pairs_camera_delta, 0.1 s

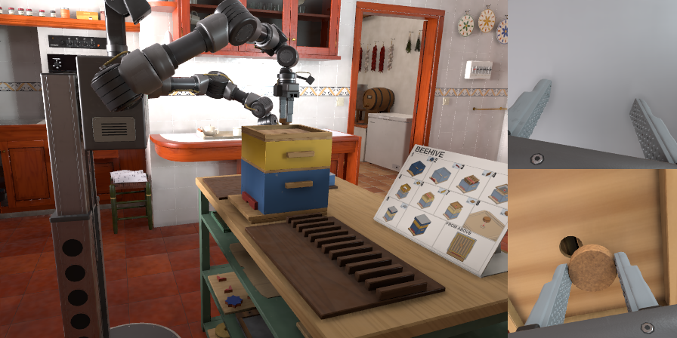R 113 -182 1311, -1 97 23, 34 22 -91, 44. L 142 -29 1741, 37 86 34, 34 21 -92, 80. Base. Camera 470, 1 -97 -23

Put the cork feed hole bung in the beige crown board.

R: position x=-1 y=+8 z=+28 rotation rx=+0.2 ry=+0.1 rz=-0.2 grip=-10 | L: position x=+0 y=+0 z=+0 | base forward=+0 left=+0 turn_left=+0.0
